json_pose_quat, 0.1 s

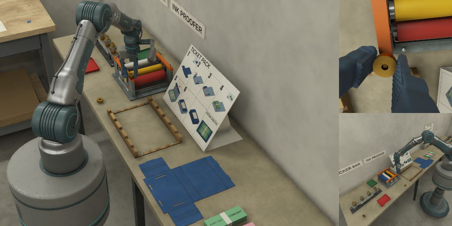R 499 468 128, 0 0 -100, 92 -38 0, 27. Base. Camera -159 -1248 1324, 35 71 -61, 90 -45 -1
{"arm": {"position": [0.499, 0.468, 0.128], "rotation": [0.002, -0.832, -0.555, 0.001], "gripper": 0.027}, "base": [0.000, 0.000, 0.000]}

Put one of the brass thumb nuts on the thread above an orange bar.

{"arm": {"position": [0.499, 0.466, 0.128], "rotation": [-0.004, -0.875, -0.484, 0.003], "gripper": 0.000}}
